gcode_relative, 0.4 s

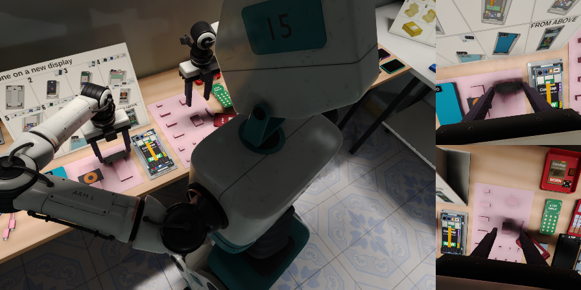R 421 -151 926, 0 0 -100, -21 -98 0, 62. L 455 180 855, 0 0 -100, -21 -98 0, 80. Base. Camera -91 364 1665, 35 -47 -81, -69 -71 12

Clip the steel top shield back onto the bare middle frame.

T2 G91 G1 X0.1 Y0.1 Z-7.0
